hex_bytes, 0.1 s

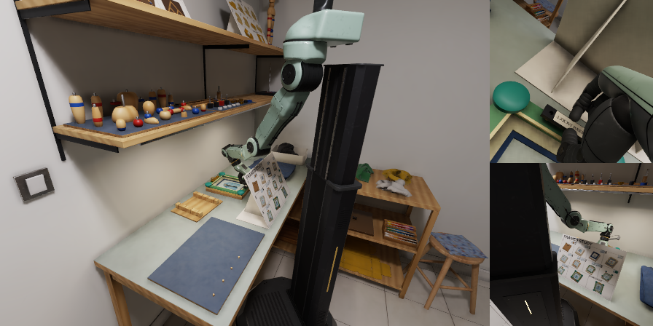R 34 690 1306, 2 100 1, 91 -1 -41, 5, tips 23 38 129, 24 70 131, 8 54 76, -13 52 67. Base. Camera 741, 1 38 93, 100 -3 0

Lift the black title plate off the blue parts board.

80180280E800800800FFF800800800800800800800800800800800800800800800
